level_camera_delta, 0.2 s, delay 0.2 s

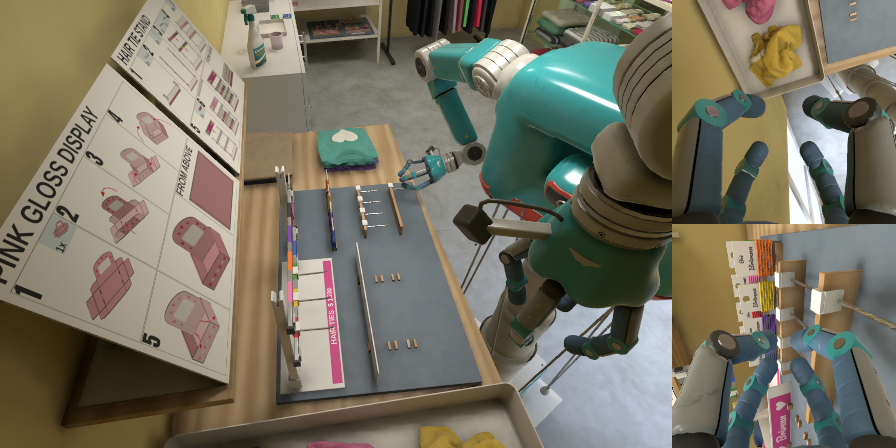R 187 759 913, -93 36 -7, 31 66 -69, 19, tips 0 -16 123, 16 0 123, 0 16 123, -16 0 123. L 179 309 176, 0 100 0, -57 0 83, 42, tips 0 28 123, 28 0 123, 0 -28 123, -28 0 123. Base. Camera 861, -2 72 69, 100 3 0

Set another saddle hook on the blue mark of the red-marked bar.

R515535528500500499499t500500500i501500500m500500500r500500500 L500500500500500500499i501500500m500499500r499500500 B500500500
